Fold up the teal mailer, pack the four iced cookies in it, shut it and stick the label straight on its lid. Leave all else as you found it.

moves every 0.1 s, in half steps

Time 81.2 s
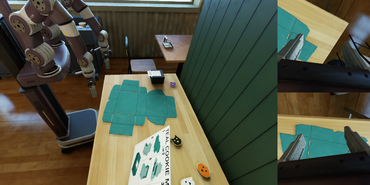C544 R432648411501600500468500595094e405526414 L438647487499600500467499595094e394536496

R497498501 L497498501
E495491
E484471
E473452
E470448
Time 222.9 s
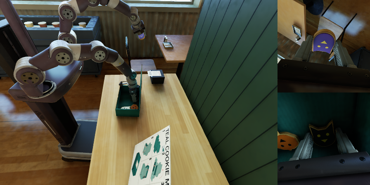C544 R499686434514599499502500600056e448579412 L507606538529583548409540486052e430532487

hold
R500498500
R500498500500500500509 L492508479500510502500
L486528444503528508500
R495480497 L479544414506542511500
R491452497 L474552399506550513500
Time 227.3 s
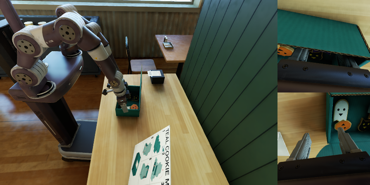C544 R486654386519598509480495598065e438541380 L480686440530595499502500600061e433569451

R560428469515432483500 L502454500
R562424471517428483500 L506422499
R560424473517428481500 L508400501
R559426475517430481500 L502390502503500504500
R555434476517432483500 L488390502504500510500
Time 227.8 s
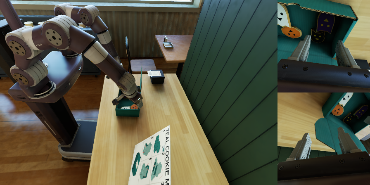C544 R502634378520591537424491564065e436540367 L481662440528596500503499600061e435548451

R540476495514448485500 L477392506507502515500
R524528518506470491500 L471394511507504515500
R508556533503486495500 L485394519501512508500
R498558535 L508392525496522499500
R496540525 L528392532492528491500
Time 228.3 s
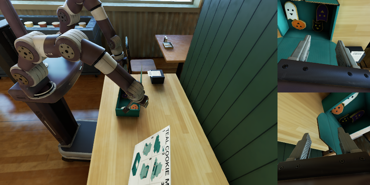C544 R507641382516587546412492546065e443549365 L479636443522597499512498599061e428523456

L540394534492530487500
L547396534491532483500
L551402536489538484500
L557436547489550486500
L563480556488562488500
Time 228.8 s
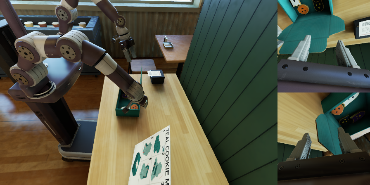C544 R507643383517587546412493546065e444551366 L491612453531593480545504589061e419516468

L563528558488568490500
L556562555490566492500
L547580547493560493500
L537588536495554495500
L522586512497538496500
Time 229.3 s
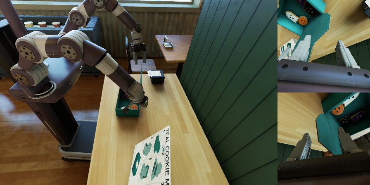C544 R507644384517588545412493547065e444551366 L507630466516588455588508547061e442533481

L508582486500518498500
L499572470500506498500
L494564467
L496540478
L496516490
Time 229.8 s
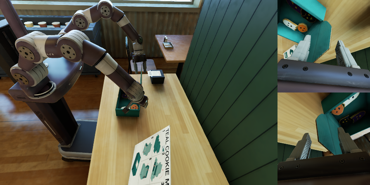C544 R507644384517588545412493546065e444550366 L507645460514588454590508543061e450545480

hold
hold
hold
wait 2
L498498502
hold
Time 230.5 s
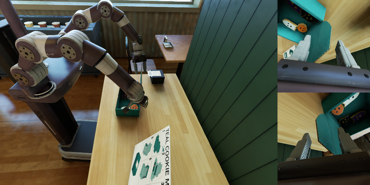C544 R507644384517588545412493546065e444550366 L507645461515588454590507543061e450545480

L498498500
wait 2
R498498498501506504460 L498500498499494504460
R497498496501512506460 L500500498499488506460
R498500498501510504474 L500498498499490504465
R496498499503510504500 L496498499499492504500
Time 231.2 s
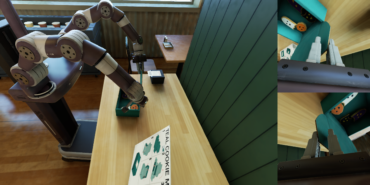C544 R507644383517588545415490551019e444550366 L508645460514588454587510548018e450545480

R484498503506532513497 L486498498494470511500
R475498506512558522500 L475498496490444522500
R470498511514564524500 L468498491486434525500
R470498513514560520500 L467498487486440523500
R469498518513552518500 L469498483487450519500
